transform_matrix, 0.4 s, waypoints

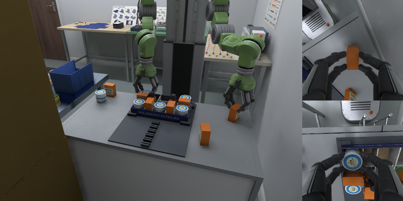R 427 -98 60, 2 -1 -100, 1 100 -1, 33, tips 19 -25 146, 18 24 146, -18 23 146, -18 -24 146. L 451 319 66, 0 0 -100, 52 86 0, 27, tips 19 21 146, 18 -22 146, -18 -20 146, -18 22 146. Base. Camera 1272 188 522, -83 -26 -50, -29 96 -1
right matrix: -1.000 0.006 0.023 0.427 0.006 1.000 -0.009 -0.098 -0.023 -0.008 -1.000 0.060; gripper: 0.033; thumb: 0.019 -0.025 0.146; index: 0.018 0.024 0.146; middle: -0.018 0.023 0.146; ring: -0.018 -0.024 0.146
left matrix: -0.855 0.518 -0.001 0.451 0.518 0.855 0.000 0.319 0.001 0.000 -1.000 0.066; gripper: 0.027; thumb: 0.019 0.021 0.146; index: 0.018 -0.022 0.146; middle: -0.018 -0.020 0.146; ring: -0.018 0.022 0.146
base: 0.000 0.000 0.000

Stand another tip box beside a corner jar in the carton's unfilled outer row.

right matrix: -1.000 0.007 0.014 0.426 0.007 1.000 -0.008 -0.098 -0.014 -0.008 -1.000 0.058; gripper: 0.019; thumb: 0.019 -0.024 0.145; index: 0.019 0.023 0.145; middle: -0.018 0.022 0.145; ring: -0.018 -0.023 0.146
left matrix: -0.856 0.518 -0.001 0.452 0.518 0.856 0.000 0.319 0.001 0.000 -1.000 0.076; gripper: 0.012; thumb: 0.019 0.009 0.142; index: 0.018 -0.005 0.141; middle: -0.018 -0.002 0.140; ring: -0.018 0.005 0.140
